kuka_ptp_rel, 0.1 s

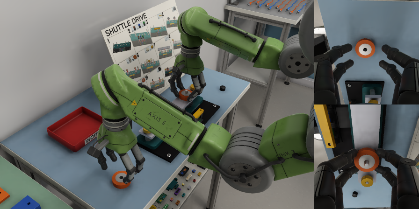R joints -10 -21 72 54 48 -131 57, 471 -127 950, 0 1 -100, 100 1 0, 32, tips 19 -23 146, 18 25 146, -18 22 146, -18 -23 146. L joints 8 -17 48 79 56 -142 -133, 448 250 933, 0 0 -100, 100 0 0, 56, tips 19 36 147, 18 -36 147, -18 -35 147, -18 35 146. Torso joints 813. Base. Camera 75 637 1530, 45 -67 -59, -82 -57 2

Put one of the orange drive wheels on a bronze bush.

R: PTP_REL {A1 0.03, A2 0.05, A3 -0.17, A4 0.02, A5 -0.11, A6 0.17, A7 -0.14}
R: GRIP(17.2)
R: SET_thumb({thumb_x 0.3, thumb_y -4.9, thumb_z 1.8})
R: SET_index({index_x -0.5, index_y 7.6, index_z 2.6})
R: SET_middle({middle_x -0.5, middle_y 6.1, middle_z 2.5})
R: SET_ring({ring_x -0.5, ring_y -7.5, ring_z 3.0})
L: PTP_REL {A1 0.04, A2 0.08, A3 -1.11, A4 0.42, A5 -0.90, A6 1.21, A7 -0.94}
L: GRIP(56.1)
